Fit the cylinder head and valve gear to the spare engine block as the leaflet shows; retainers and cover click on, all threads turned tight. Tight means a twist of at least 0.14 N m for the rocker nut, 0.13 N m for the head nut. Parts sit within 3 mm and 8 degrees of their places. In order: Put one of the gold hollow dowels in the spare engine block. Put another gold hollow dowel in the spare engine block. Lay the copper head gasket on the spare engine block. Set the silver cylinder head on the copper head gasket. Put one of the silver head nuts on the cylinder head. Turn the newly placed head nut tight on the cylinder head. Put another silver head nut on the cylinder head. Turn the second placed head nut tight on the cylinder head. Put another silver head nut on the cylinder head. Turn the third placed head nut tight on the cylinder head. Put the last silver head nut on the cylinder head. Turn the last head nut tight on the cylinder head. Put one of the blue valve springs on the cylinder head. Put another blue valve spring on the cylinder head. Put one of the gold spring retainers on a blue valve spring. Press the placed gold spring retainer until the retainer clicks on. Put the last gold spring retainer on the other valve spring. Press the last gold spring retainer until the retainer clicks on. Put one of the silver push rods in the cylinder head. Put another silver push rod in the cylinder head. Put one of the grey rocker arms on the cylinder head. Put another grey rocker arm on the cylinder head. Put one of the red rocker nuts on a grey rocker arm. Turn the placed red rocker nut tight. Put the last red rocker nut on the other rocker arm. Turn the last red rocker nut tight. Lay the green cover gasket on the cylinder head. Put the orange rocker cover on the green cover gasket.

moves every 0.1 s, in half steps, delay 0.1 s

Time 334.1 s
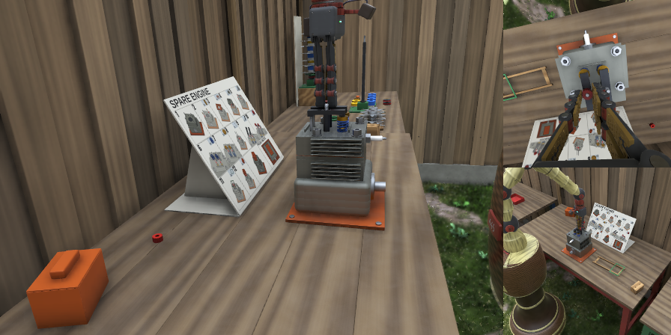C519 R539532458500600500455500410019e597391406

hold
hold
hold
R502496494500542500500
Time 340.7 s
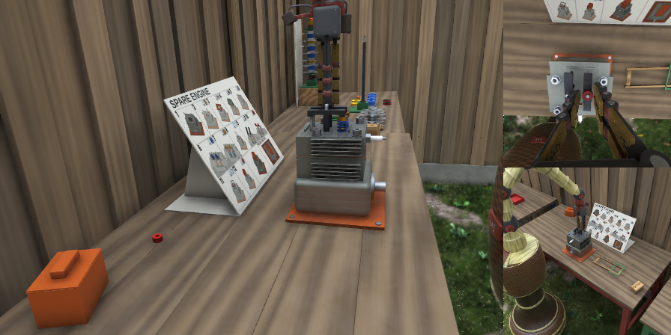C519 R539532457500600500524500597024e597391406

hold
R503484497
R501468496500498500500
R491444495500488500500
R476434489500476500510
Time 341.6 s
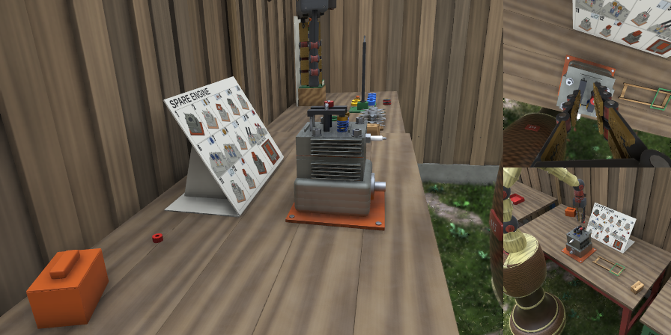C519 R527520452500600500493500600025e595389402

R391536454499428502500
R393536455499428504500
R393538455499428504500
R393542455499428502500
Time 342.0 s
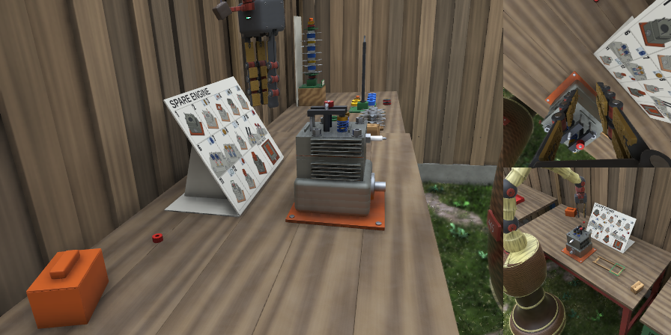C519 R502528443501600500443500582034e578398403

R394548457499428502500
R394552457499428502500
R398556459499428504500
R402560460499430504500
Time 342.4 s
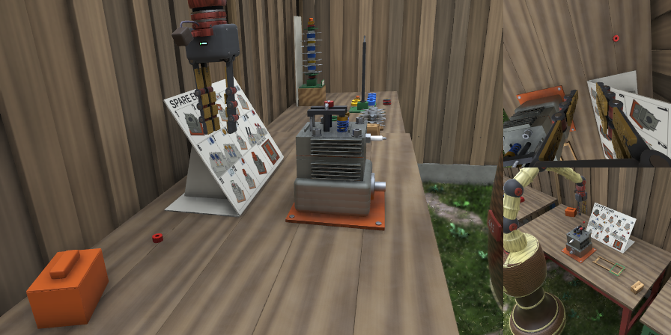C519 R479539433502600500409501541034e560411402

R407568464499430504500
R410578465499428504500
R420588469499428504500
R433596473499430502500
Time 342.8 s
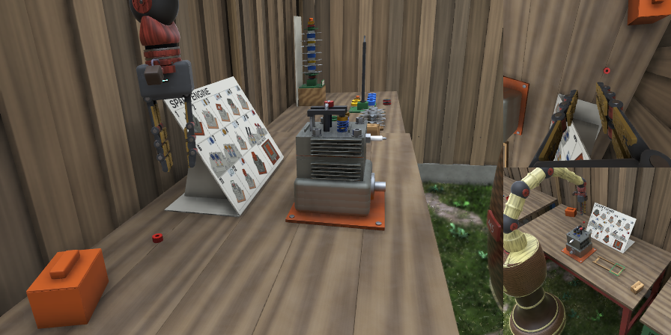C519 R456556424501600500402501483035e540434399

R454598481499434502500
R472594490499440504500
R487570495501456504500
R498546499501472504500
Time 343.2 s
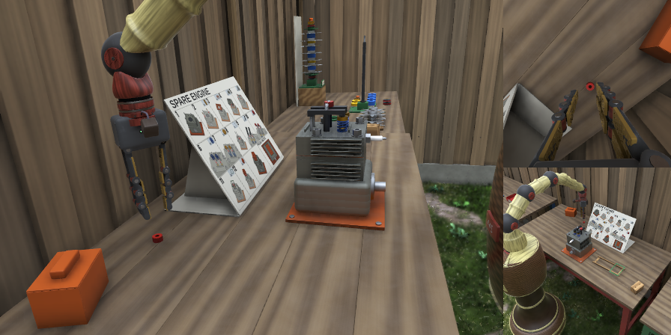C519 R446574420502600500417501444034e533449399

R502526501499486504500
R504516501499496502500
hold
hold
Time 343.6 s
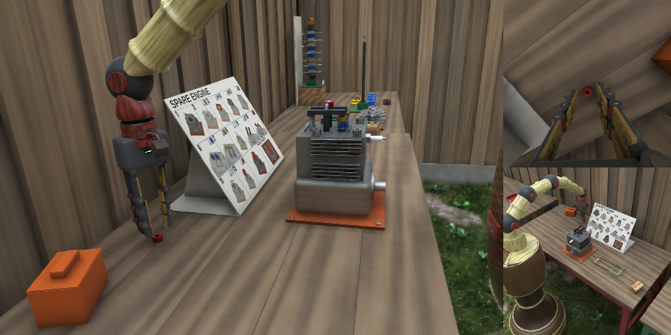C519 R446582420500600500425500433034e532455399

hold
hold
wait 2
R503496503
hold
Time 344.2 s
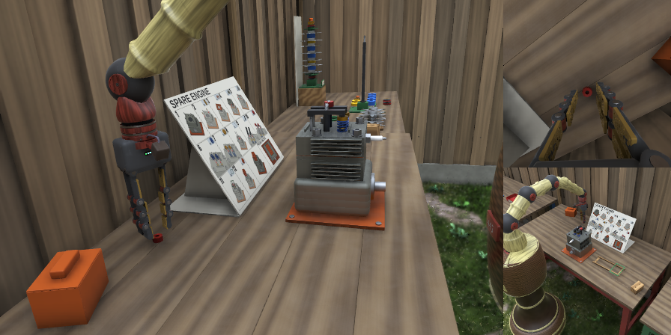C519 R446582420500600500425500434034e532455399

hold
R504496501
hold
R504498501
R502508501
R502518501
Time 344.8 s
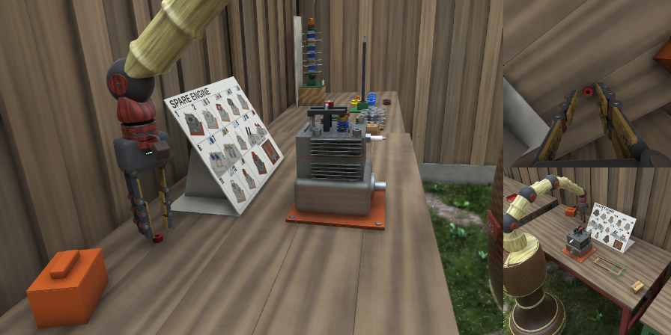C519 R446583420500600500425500434034e532455399

R502520501
R502516501
R502508501
hold
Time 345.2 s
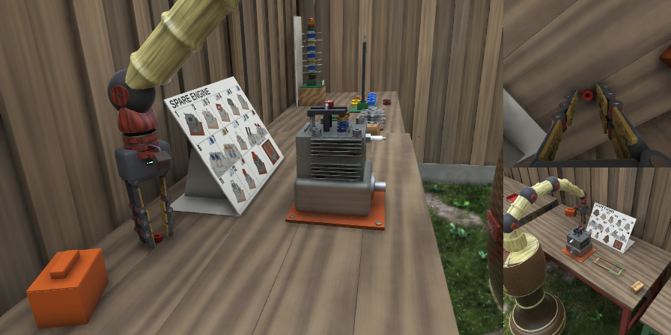C519 R446588420500600500425500434034e531458399

hold
R504496501500500500474
hold
hold
hold
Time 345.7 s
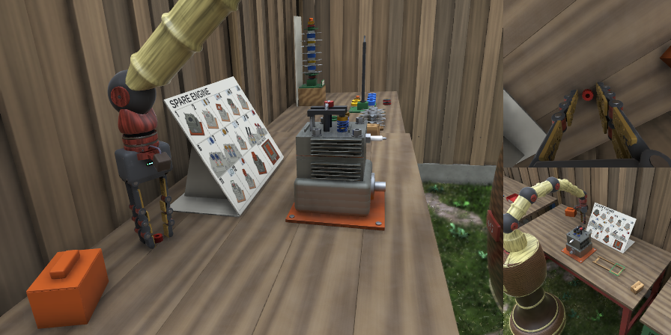C519 R445588420500600500425500434034e531459399

hold
hold
hold
hold
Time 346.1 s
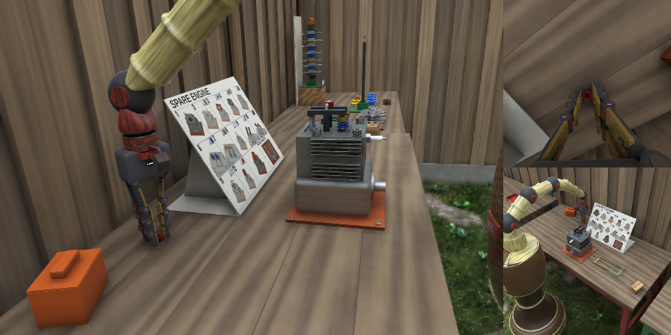C519 R445588420500600500425500434019e531459399

hold
hold
hold
hold
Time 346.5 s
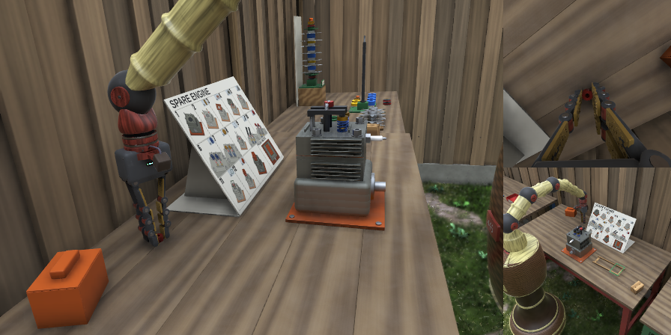C519 R445588420500600500425500434018e531459399

R504482501500496500500
R506466502500490500500
R521444506499474502500
R545428512500456500500
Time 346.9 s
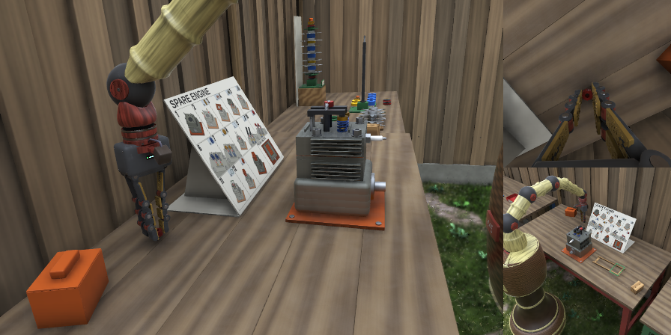C519 R446583420500600500429500429018e531456399

R565414521500440500500
R582410526499430497500
R592414529499426497500
R595418531499426497500
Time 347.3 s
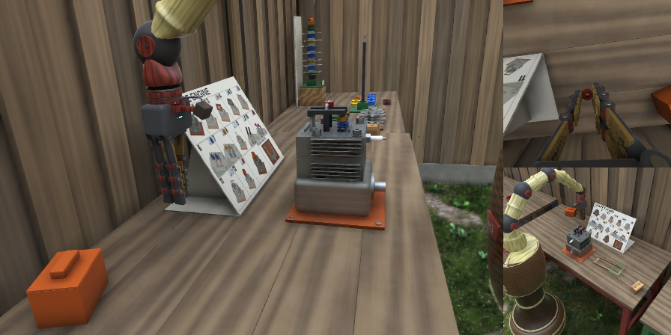C519 R460566425499600500468500405018e541436400

R597422531499426497500
R600424530499424497500
R602426531501424498500
R604428531501426498500
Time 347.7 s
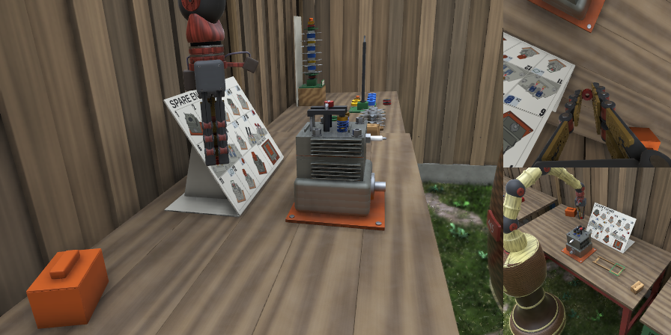C519 R481550431499600500524500403018e557416402

R603428533501426498500
R603430533501424496500
R605432534501424496500
R605434532499426497500
